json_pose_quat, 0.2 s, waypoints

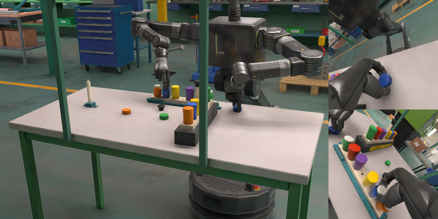R 416 -177 91, 0 0 -100, 80 60 0, 22, tips 15 26 124, 23 63 126, 6 64 124, -10 43 56, -22 42 51. L 347 181 16, 0 0 -100, 80 60 0, 37, tips 15 -20 125, 24 -72 125, 7 -72 125, -10 -40 66, -21 -39 59. Base. Camera 1934 921 632, -76 -56 -34, -58 81 -3
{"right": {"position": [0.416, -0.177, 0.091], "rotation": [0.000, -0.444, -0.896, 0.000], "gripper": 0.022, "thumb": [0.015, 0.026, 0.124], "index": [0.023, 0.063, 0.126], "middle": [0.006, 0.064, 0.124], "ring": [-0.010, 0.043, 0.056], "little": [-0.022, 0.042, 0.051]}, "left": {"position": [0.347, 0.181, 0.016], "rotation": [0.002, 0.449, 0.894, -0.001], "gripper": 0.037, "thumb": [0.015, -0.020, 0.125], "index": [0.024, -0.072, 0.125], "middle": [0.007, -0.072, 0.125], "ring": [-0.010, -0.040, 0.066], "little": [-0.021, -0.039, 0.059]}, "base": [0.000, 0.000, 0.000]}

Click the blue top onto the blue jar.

{"right": {"position": [0.416, -0.177, 0.084], "rotation": [0.001, -0.444, -0.896, 0.000], "gripper": 0.008, "thumb": [0.019, 0.056, 0.113], "index": [0.021, 0.046, 0.119], "middle": [0.006, 0.051, 0.119], "ring": [-0.011, 0.044, 0.055], "little": [-0.021, 0.041, 0.052]}, "left": {"position": [0.346, 0.181, 0.016], "gripper": 0.020, "thumb": [0.015, -0.023, 0.124], "index": [0.023, -0.069, 0.125], "middle": [0.006, -0.069, 0.125]}}
